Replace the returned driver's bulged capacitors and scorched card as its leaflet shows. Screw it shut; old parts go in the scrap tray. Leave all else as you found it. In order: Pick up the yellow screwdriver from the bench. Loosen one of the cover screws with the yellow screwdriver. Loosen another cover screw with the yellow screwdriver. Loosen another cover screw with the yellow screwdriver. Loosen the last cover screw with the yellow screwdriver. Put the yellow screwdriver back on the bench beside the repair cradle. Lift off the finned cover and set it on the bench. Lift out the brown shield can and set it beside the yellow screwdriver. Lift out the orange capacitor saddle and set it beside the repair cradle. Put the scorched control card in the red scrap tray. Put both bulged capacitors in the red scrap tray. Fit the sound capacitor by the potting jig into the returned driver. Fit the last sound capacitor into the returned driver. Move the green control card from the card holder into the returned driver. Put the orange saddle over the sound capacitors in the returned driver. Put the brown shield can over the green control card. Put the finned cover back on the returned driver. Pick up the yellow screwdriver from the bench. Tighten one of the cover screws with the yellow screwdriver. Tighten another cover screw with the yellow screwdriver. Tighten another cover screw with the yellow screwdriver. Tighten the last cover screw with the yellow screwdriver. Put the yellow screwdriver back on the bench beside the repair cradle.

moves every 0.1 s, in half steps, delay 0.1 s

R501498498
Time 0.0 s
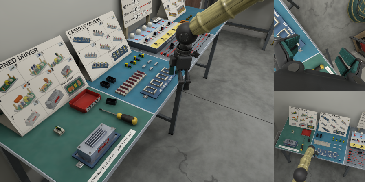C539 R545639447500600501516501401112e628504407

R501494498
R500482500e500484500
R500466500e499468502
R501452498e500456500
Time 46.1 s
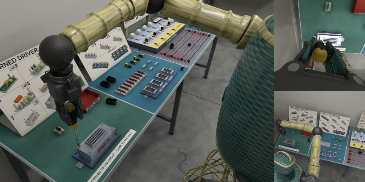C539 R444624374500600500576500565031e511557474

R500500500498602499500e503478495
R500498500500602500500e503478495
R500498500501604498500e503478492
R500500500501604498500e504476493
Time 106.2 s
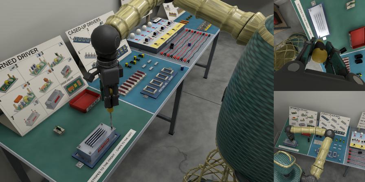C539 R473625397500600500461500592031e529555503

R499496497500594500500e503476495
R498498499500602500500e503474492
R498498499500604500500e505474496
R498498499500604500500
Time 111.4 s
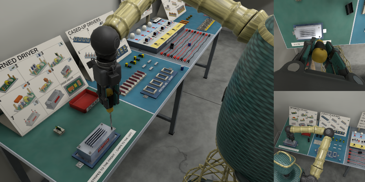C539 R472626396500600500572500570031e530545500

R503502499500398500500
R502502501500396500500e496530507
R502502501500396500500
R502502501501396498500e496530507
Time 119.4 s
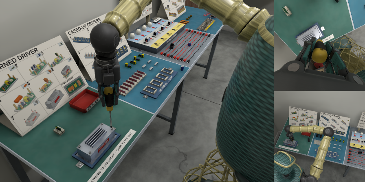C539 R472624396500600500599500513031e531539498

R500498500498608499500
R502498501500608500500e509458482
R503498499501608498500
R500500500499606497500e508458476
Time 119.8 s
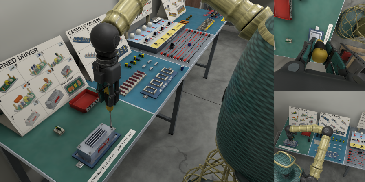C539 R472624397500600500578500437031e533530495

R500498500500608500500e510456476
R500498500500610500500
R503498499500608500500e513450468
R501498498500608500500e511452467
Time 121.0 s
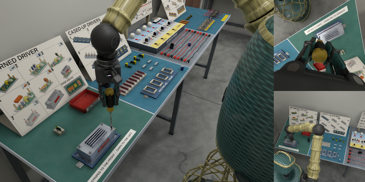C539 R473624397500600500403500476031e541499470

R499500502500500500500
hold
hold
hold
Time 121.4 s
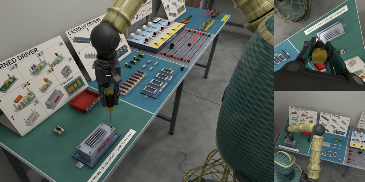C539 R473624397500600500403500477031e541499470

R502502501
R504504500
R503508499
R500510500500492500500
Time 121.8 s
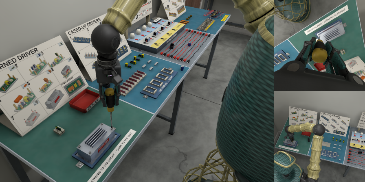C539 R473625397500600500403500477031e541499470

R500508500500450500500e488530530
R499502502500406500500e484552556
R498502503500388500500e483562562
R498502503500386500500
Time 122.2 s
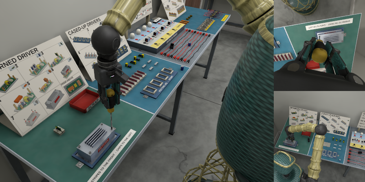C539 R473626397500600500423500436031e539504476

R498502499499386502500e485560550
R498502499500390500500e486560545
R498502499500390500500e486558541
R498502499499390502500
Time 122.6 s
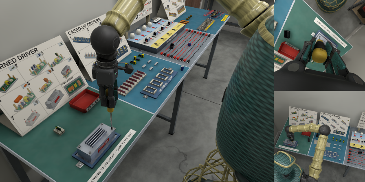C539 R473626397500600501495501400031e535516486

R498502499499390502500e489550533
R499502497500392500500
R498502499500392500500e490550527
R500502500498392499500
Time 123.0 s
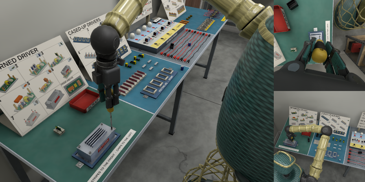C539 R472626397500600501569501428031e533526492

R500502500497392501500e492548524
R501502498500390500500e492546521
R501502498500392500500
R501502498500394500500e493538515
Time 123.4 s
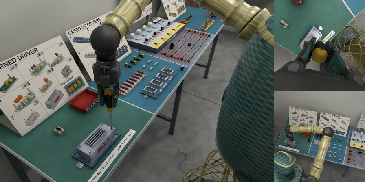C539 R472626397500600500600500501031e531536497

R501502498500394500500
R503502499500396500500e494538513
R503502499500396500500
R502502501500396500500e495534511
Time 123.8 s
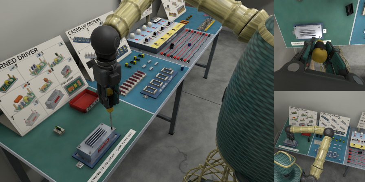C539 R473626396499600500571500571031e530543500

R502502501500396500500e495534508
R503502499500396500500e494532506
R502502501501398498500e493528503
R500502500503398499500e493526503
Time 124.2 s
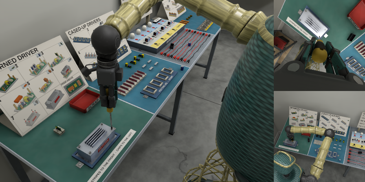C539 R473626396499600499501501600031e530550502

R500496500502426501500
R500488500
R500486500500524500500e502486497
R501492498501572498500e503476495
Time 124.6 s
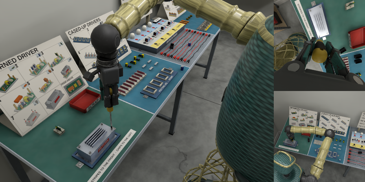C539 R473624397500600500462500593031e529553503

R501498498501598498500e503474492
R498500499500604500500e504472493
R498500499500602500500e504472493
R500498500500604500500e505470492
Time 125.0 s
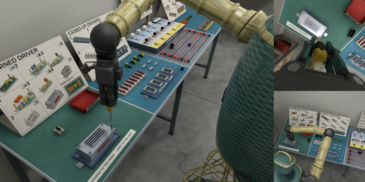C539 R473624397500600500532500595031e530548502

R498498499500602500500e505468492
R498498499500604500500e505466489
R500498500500604500500e506466487
R500500500500604500500
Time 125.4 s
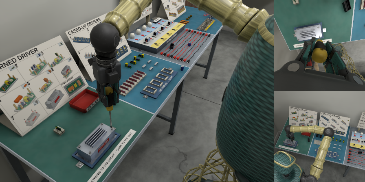C539 R472624397500600500589500546031e531541500

R500498500500606500500e507462485
R500496500499608497500
R500498500498610499500e508462484
R500500500500610500500e509462482
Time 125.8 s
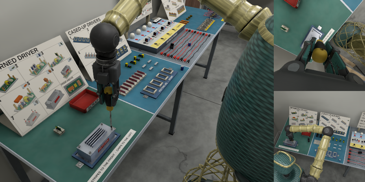C539 R472624397500600500595500469031e532533496

R502500501501608498500
R500498500501608498500e510454476
R500496500500608500500e510456476
R502498501500610500500e512452472
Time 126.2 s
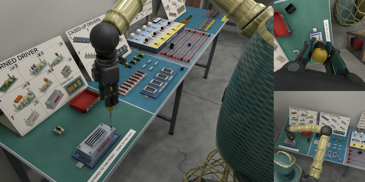C539 R472624397500600500543500410031e534524491

R503498499500612500500e512448465
R501500498500612500500
R501500498500612500500e513444456
R501500498500614500500
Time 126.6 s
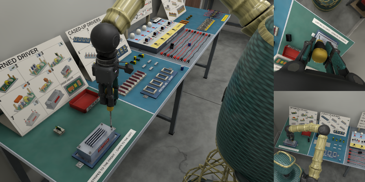C539 R473624397500600500463500407031e537513484

R501500498498616499500e515444446
R501498498498616499500e517446442
R501498498500592500500
R500498500500546500500
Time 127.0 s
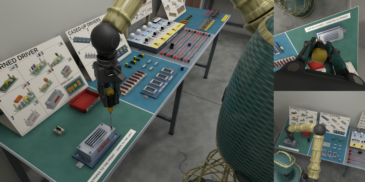C539 R473624397500600500406500466031e540501473

R500498500500512500500
Re500506504
hold
hold
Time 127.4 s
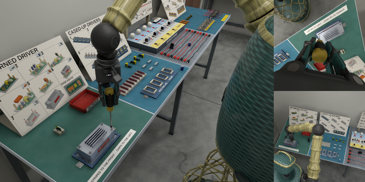C539 R473624397500600500403500477031e541497469

R503502499
R504506500
R504508500
R503508499500492500500
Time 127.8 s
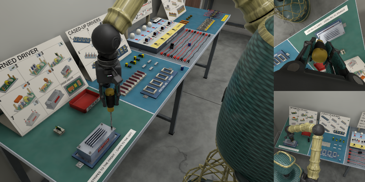C539 R473625397500600500403500477031e541498469

R500506500500450500500e486528529
R499502502501406498500e481552557
R497502505500388500500e481562564
R497502505500386500500e484564560
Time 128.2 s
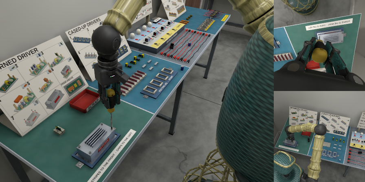C539 R473626397500600500424500435031e539503475

R497502501500388500500
R498502499500390500500e485556543
R497502501499390502500e486556541
R497502501499392502500e487556539
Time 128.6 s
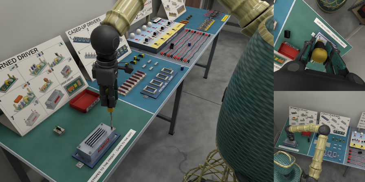C539 R473626397500600501496501400031e536515486

R498502499499392502500
R498502499500392500500e489550529
R499502497500392500500
R498502499499392502500e491548525
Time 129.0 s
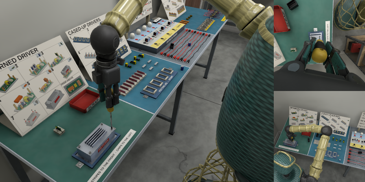C539 R472626397500600501569501428031e533526492

R501502498497390501500
R500502500498392499500e492546521
R501502498500394500500e491544518
R501502498500394500500
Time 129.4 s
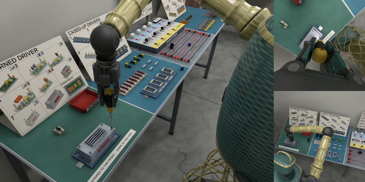C539 R472626397500600500600500501031e532535497

R501502498500396500500e494536513
R501502498500396500500
R500502500500396500500e494536513
R502502501500396500500
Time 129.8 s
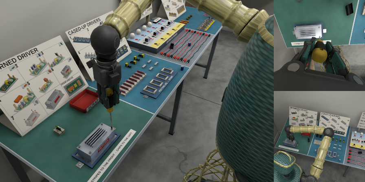C539 R472626396500600500571500571031e530542499

R502502501500396500500e495536511
R503502499500396500500
R502502501501396498500e496528507
R502502501503398499500e493528503
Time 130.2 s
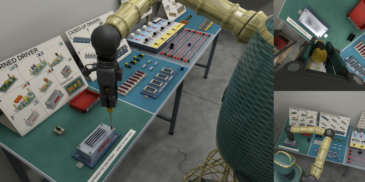C539 R473626397500600499500501600031e530550502

R502502501502428501500
R500502500500468500500
hold
hold
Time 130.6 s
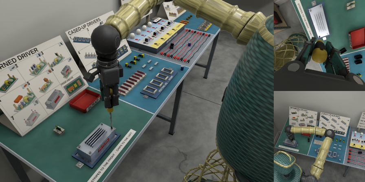C539 R473626397500600499459501591031e529554503

R500490500
R500480500502508501500
R500474500502544501500e505474496
R499474497501582498500e504470493
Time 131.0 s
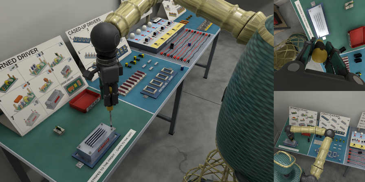C539 R473623397500600500464500593031e529552503

R497482498499602497500e505464492
R496492500500608500500e506464490
R494498501500608500500e506466490
R491498504500608500500e506466490
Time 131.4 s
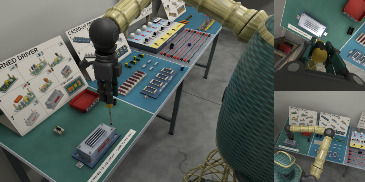C539 R472620397500600500538500593031e530545501

R488498504500608500500e505466489
R487500506500608500500e506466487
R486500508500610500500e507464485
R486498510500612500500e508462486
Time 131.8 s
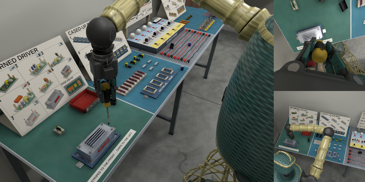C539 R469620398500600500593500536031e532538499

R485498512500612500500e508462484
R484498511501612498500e509460482
R484498511501614498500e508460479
R486498510500612500500e508458479
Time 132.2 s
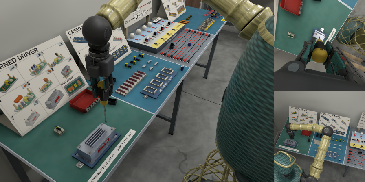C539 R466620401500600500589500455031e533530495

R486498510500614500500e510454476
R488498509500612500500e510454473
R489498507500614500500e510454469
R491498506500614500500e511452464
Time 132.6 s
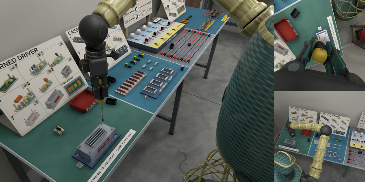C539 R463620403500600500525500403031e535520490

R494500506500614500500e511450460
R495498504500612500500e513448456
R497498501500614500500
R500508500500614500500e509450444
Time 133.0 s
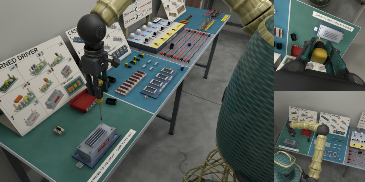C539 R462620404500600500444500417031e538510482

R502524497500614500500e502458440
R501528498498592499500e498470447
R500516500498548499500e500484469
R500502500500512500500e500496493
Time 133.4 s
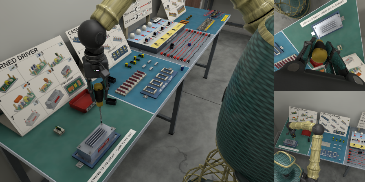C539 R462625404500600500403500475031e539500469

hold
hold
R501502498
R500504500
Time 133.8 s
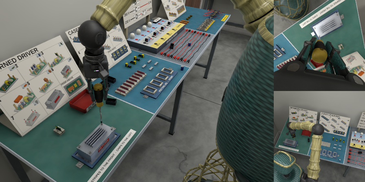C539 R462625404500600500403500477031e539500468

R502508501
R500512500500492500500
R500508500500450500500e491528530
R499506502500406500500e487550555
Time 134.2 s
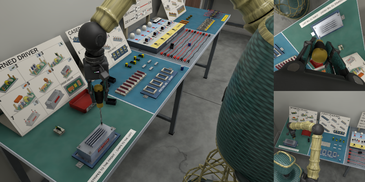C539 R462626404500600500404500471031e538500468

R497506505500386500500e486560564
R496506502499386502500e485560559
R498506499499384502500e486560553
R498504499502386501500e487556544
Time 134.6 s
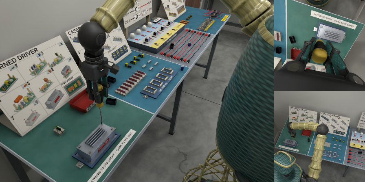C539 R461626404500600500456500410031e536511480

R498504499500388500500
R497504501499388502500e490554539
R498504499499390502500
R498504499499390502500e490552531
